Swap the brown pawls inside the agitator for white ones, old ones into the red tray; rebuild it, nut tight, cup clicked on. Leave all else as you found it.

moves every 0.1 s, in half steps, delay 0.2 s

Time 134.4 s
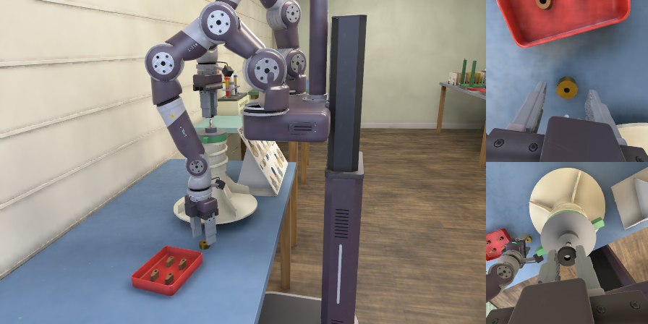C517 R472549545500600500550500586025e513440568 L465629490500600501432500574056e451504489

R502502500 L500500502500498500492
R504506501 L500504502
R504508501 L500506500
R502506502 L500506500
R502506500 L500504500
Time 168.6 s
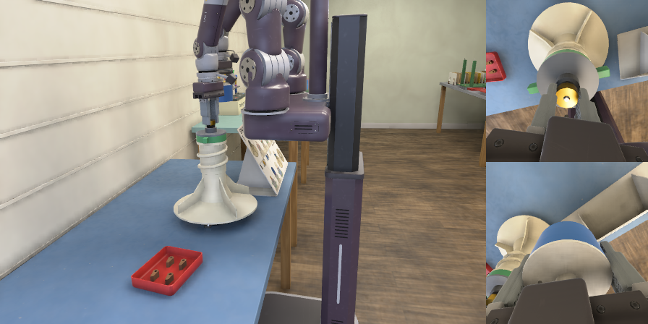C517 R479540604500600501561500579090e526434588 L471554546500600500578500562029e496440514

L498500502500620498500
L498500502500620498500
L498500502500622498500
L498500502502622498500
L500500502502620498500
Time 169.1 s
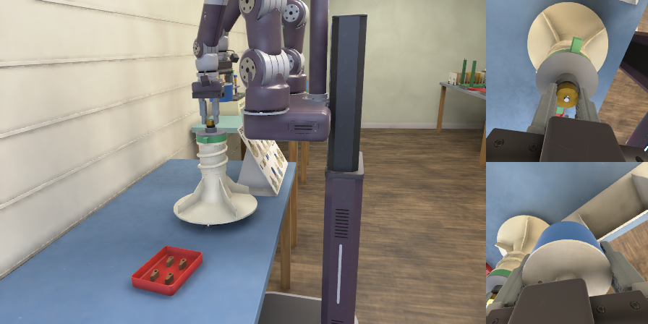C517 R479540604500600501561500579090e526434588 L471554546499600500592501460029e496440515

L500500502500620498500
L500500502500620498500
L500500500500620498500
L500500500500620498500
L500500500500620498500
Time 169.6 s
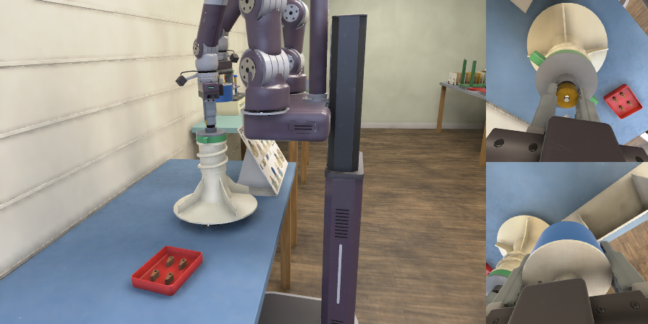C517 R479540604500600501561500579090e526434588 L471554546500600500507500400029e496440515

L500500500500594498500
L500498500500546498500
L500498500500512500500
hold
hold
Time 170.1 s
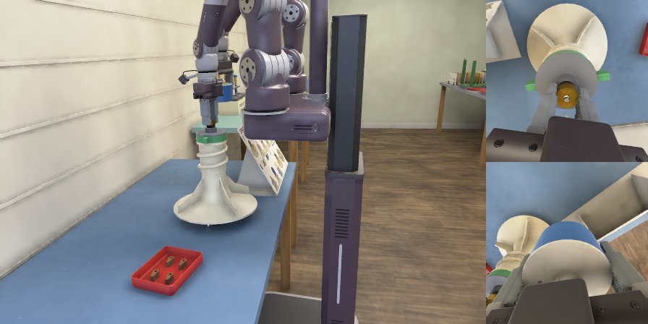C517 R479540604500600501561500579090e526435588 L471554546500600500446500416029e496440515

L500498500500500500515
L500498500500500500513
hold
hold
L502500498500474500500
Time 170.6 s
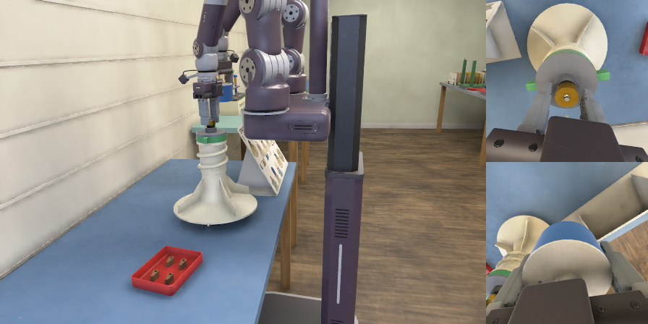C517 R478540604500600501561500579090e526434588 L471554546500600500445500416042e496440515

L502500498500428500500
L500500500500392500500
L500500500500382500500
L500500500500380500500
L502500498498382500500
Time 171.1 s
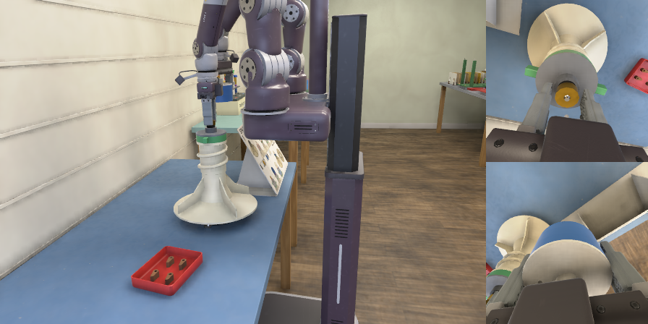C517 R478540604500600501561500579090e526434588 L471554546500600500509500400042e496440514

L502500500498380500500
L500500500500380502500
L500500500500382502500
L502500498500382500500
L502500500500380500500
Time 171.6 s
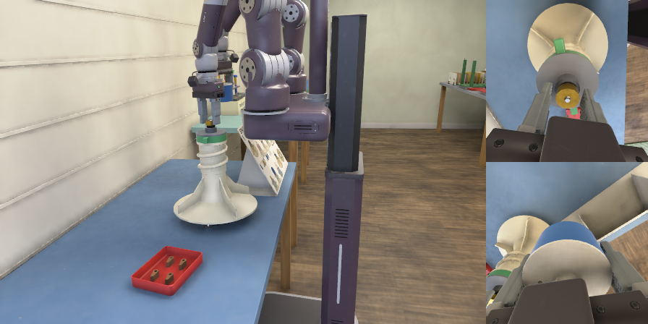C517 R478540604500600500561500579090e526434588 L471554546499600500592501461042e496440514

L500500500500380500500
L500500500500382500500
L500500498500382500500
L500500500500380500500
L502498500500380500500
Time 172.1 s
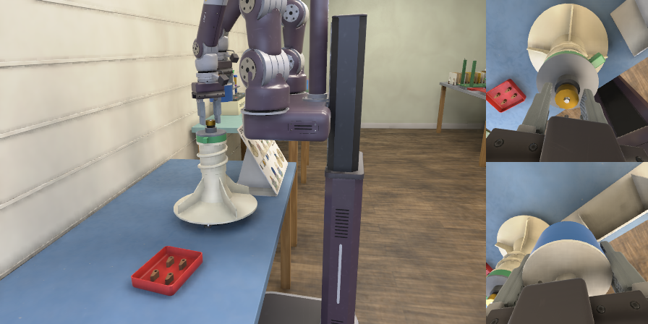C517 R478540604500600501561500579090e526434588 L471554546500600500577500564042e496440514

L502498500500382500500
L500500500500382500500
L500500500498380500500
L500500498498380500500
L502500500500380502500
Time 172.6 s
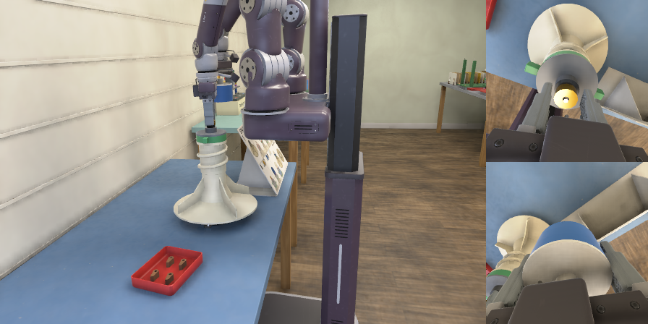C517 R478540604500600501561500579090e526434588 L471554546500600500479500598042e495440515

L502500500500382502500
L502498500500408500500
L500500498500452500500
hold
hold
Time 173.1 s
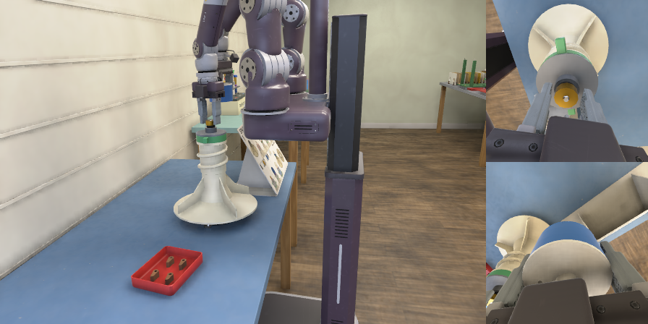C517 R478540604500600501561500579090e526434588 L471554546500600500412500548042e496440515

hold
L500498500500502500460
L500498500500500500460
L500500500500500500460
hold
L500500500500518500500
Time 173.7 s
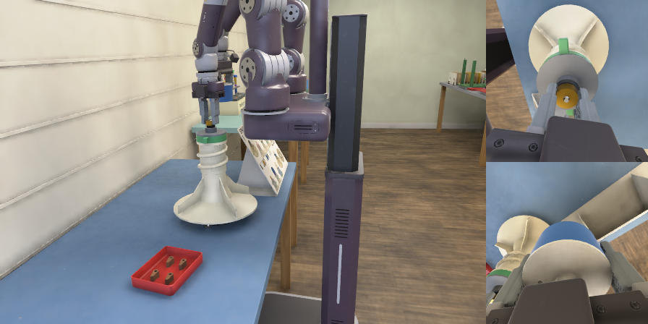C517 R479540604500600501561500579090e526434588 L471554546500600500412500548029e496440515

L500500500502548500500
L500500500502568500500
L500500500502576500500
L500500500502578500500
L500500500502576500500
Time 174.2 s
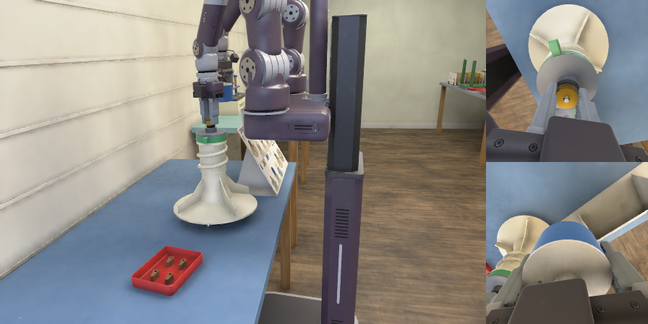C517 R479540604500600500561500579090e526434588 L471554546500600500434500576029e496440514

L500500500500576500500
L500500500500576500500
L500500500500578498500
L500500500500578498500
L500500500500578498500
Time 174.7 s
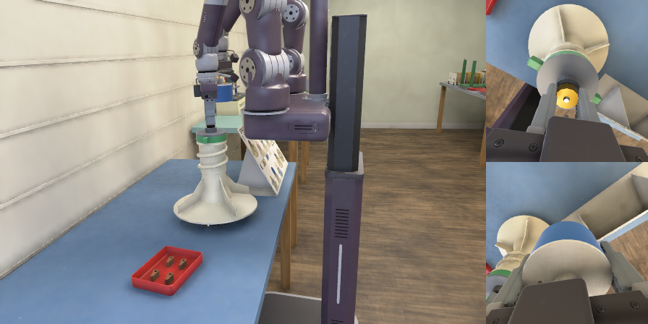C517 R479540604500600501561500579090e526434588 L471554546499600500499500600029e496440515

L500500500500576498500
L500500500500576498500
L500500500500578498500
L500500500500578498500
L500500500500576498500
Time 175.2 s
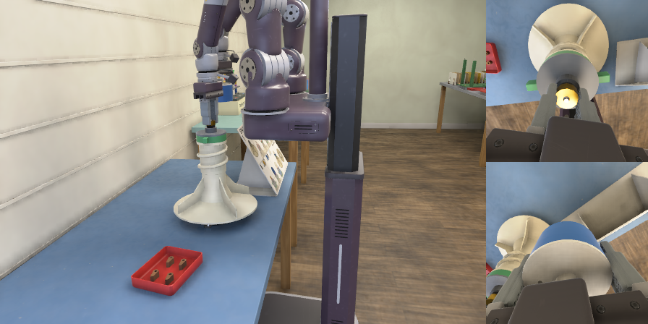C517 R479540604500600501561500579090e526434588 L471554546499600500564500577029e496440515

L500500500500576498500
L500500500500576498500
L500500500502576498500
L500500500502578498500
L500500500500578498500
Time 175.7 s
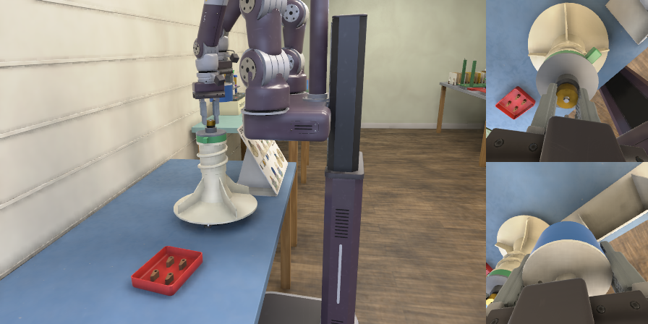C517 R479540604500600501561500579090e526434588 L471554546499600500599501517029e496440515

L498500500500576498500
L498500500500576498500
L498500500500578498500
L498500500500578498500
L498500500500578498500
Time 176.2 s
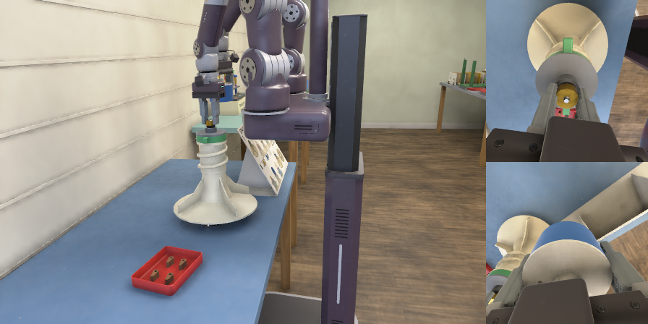C517 R479540604500600501561500579090e526434588 L471554546499600500586501450029e496440515

L498500500500566498500
L498500500500548500500
L498500500500534500500
L500500500500486500500
hold
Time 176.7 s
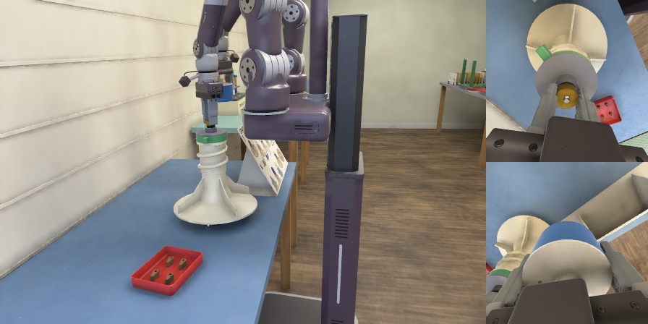C517 R479540604500600501561500579090e526434588 L471554546500600500547500412029e496440515

hold
hold
hold
L500500500500498500515
hold
hold
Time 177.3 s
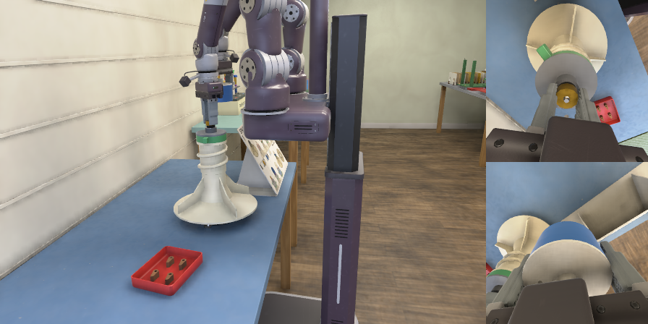C517 R479540604500600501561500579090e526434588 L471554546500600500554500416029e496440515

L500500500500498500500
R500500488500496500500 L500490498
R498500470500488500500 L500470498
R495502444500478500500 L495460485
R493502422500468500500e497496484 L483464463
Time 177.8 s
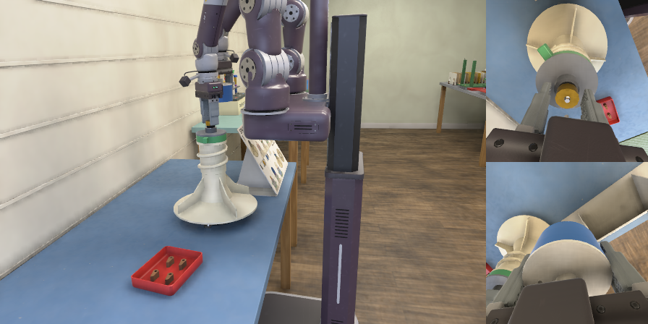C517 R478541603500600501560499580090e526434588 L471552546500600500554500416044e497439513

R492504404498460500500e494496481 L469476435
R489504388496456501500e489500476 L456492411
R489506378496452501500e484504470 L449502396
R488504372496448501500e477506466 L446506388
R490504374496448499500 L446506388
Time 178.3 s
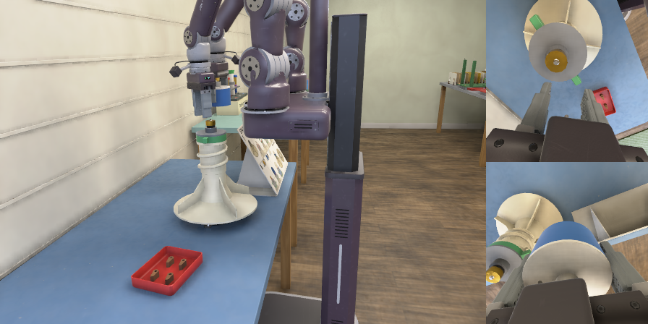C517 R477542580500600502530498595090e524434582 L464546531500600501554501416044e498435503

R491506378496450499500 L446506390
R491514392496456499500 L450506400
R494526414498466500500 L456506411496500501500
R495534444498478500500 L466504429
R497538474 L476502448
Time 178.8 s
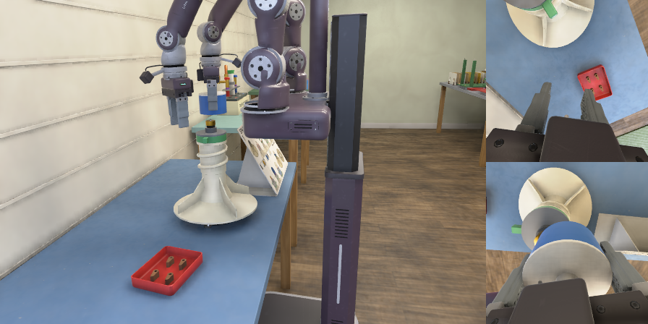C517 R474545550500600502488498599090e515438570 L450548503500600501555501416044e492436496

R499530494 L486502468
L493502487
R502522502
L496500499500500500500
hold
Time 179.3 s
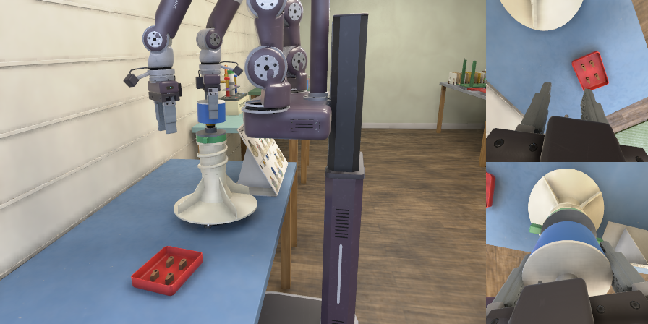C517 R474549545498600501481498598090e513439568 L446548493500600500555500416044e489437493

hold
hold
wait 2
L494500503
hold
hold
